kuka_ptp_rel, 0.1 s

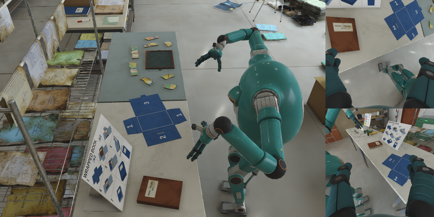R joints 0 90 25 141 136 -32 52, 333 -145 343, 31 89 -33, 94 -33 -2, 126, tips 0 -75 146, 12 74 147, -12 74 147. L joints -7 74 56 115 -74 96 -78, 341 453 300, 43 -36 -83, -18 -93 31, 126, tips 0 95 132, 12 -94 134, -12 -94 134. Torso joints 459. Base. Camera 311 1395 1277, 15 -75 -64, -98 -19 -1

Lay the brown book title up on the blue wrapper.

L: PTP_REL {A1 -0.01, A2 0.24, A3 -3.23, A4 -1.18, A5 -3.63, A6 -2.32, A7 -1.36}
